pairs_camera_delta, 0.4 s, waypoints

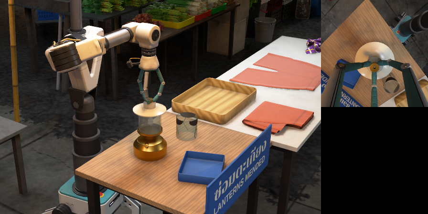R -47 -29 2060, 0 91 42, 25 -40 88, 22, tips 0 -17 198, 15 8 199, -16 8 199. Base. Camera 1092, 0 -91 -42

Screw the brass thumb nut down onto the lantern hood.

position x=+0 y=+1 z=+1 rotation rx=+0.1 ry=+42.2 rz=+19.4 grip=-15 thumb thumb_x=+0 thumb_y=+17 thumb_z=-6 index index_x=-26 index_y=-10 index_z=-10 middle middle_x=+25 middle_y=-14 middle_z=-10 | base forward=+0 left=+0 turn_left=+0.0
